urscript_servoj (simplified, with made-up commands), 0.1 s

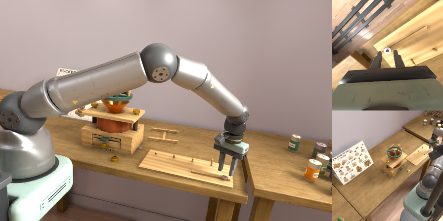R joints 80 59 31 70 -31 59 -16, 333 -582 53, 0 0 -100, 50 86 0, 33. Torso joints 517. Base. Camera -475 -470 499, 94 16 -30, 20 -98 10
servoj([1.3963, 1.0371, 0.5430, 1.2143, -0.5419, 1.0285, -0.2717])
rq_move(178)
set_torso([0.517])
set_base([0.000, 0.000, 0.0000])

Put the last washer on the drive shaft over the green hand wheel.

servoj([1.3943, 1.0448, 0.5394, 1.2133, -0.5434, 1.0215, -0.2712])
